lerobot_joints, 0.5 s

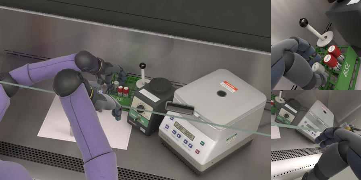R joints 166 4 -73 71 -84 111 -110, 523 11 331, 0 0 -100, 100 0 0, 83, tips 17 -11 104, 26 92 107, 7 92 107. L joints 132 52 -86 79 67 -67 37, 794 380 102, 21 4 -98, -97 -11 -22, 29, tips 17 -17 106, 26 -62 107, 7 -62 107. Torso joints 24. Camera 82 -784 1180, 44 64 -63, 85 -53 6
{"right_j1.pos": 166.3, "right_j2.pos": 3.9, "right_j3.pos": -72.6, "right_j4.pos": 70.5, "right_j5.pos": -83.8, "right_j6.pos": 111.1, "right_j7.pos": -110.4, "right_grip.pos": 100, "right_thumb_x.pos": 16.7, "right_thumb_y.pos": -10.8, "right_thumb_z.pos": 104.2, "right_index_x.pos": 26.3, "right_index_y.pos": 91.7, "right_index_z.pos": 106.6, "right_middle_x.pos": 7.2, "right_middle_y.pos": 91.7, "right_middle_z.pos": 106.6, "left_j1.pos": 131.9, "left_j2.pos": 51.8, "left_j3.pos": -86.0, "left_j4.pos": 78.9, "left_j5.pos": 67.0, "left_j6.pos": -66.6, "left_j7.pos": 36.6, "left_grip.pos": 36, "left_thumb_x.pos": 16.6, "left_thumb_y.pos": -17.1, "left_thumb_z.pos": 105.7, "left_index_x.pos": 26.3, "left_index_y.pos": -62.0, "left_index_z.pos": 106.7, "left_middle_x.pos": 7.2, "left_middle_y.pos": -62.0, "left_middle_z.pos": 106.7, "t1.pos": 23.8}

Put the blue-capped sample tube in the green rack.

{"right_j1.pos": 166.3, "right_j2.pos": 3.9, "right_j3.pos": -72.6, "right_j4.pos": 70.5, "right_j5.pos": -83.8, "right_j6.pos": 111.1, "right_j7.pos": -110.3, "right_grip.pos": 100, "right_thumb_x.pos": 16.7, "right_thumb_y.pos": -10.8, "right_thumb_z.pos": 104.2, "right_index_x.pos": 26.3, "right_index_y.pos": 91.7, "right_index_z.pos": 106.6, "right_middle_x.pos": 7.2, "right_middle_y.pos": 91.7, "right_middle_z.pos": 106.6, "left_j1.pos": 134.7, "left_j2.pos": 51.8, "left_j3.pos": -84.6, "left_j4.pos": 80.2, "left_j5.pos": 67.0, "left_j6.pos": -71.1, "left_j7.pos": 37.9, "left_grip.pos": 35, "left_thumb_x.pos": 16.7, "left_thumb_y.pos": -17.1, "left_thumb_z.pos": 105.7, "left_index_x.pos": 26.3, "left_index_y.pos": -63.3, "left_index_z.pos": 106.7, "left_middle_x.pos": 7.2, "left_middle_y.pos": -63.3, "left_middle_z.pos": 106.7, "t1.pos": 23.9}
